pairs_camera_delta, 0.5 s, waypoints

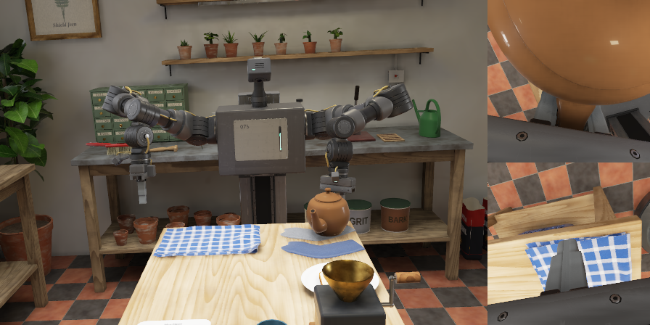R -329 123 1654, 4 99 9, 3 -9 100, 0. L 315 168 1726, -3 99 12, -86 -9 50, 20. Camera 1501, -5 -97 -24

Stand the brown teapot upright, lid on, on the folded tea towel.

R: position x=+0 y=+0 z=+0 | L: position x=-1 y=-22 z=-6 rotation rx=-1.2 ry=+0.0 rz=+0.5 grip=-20
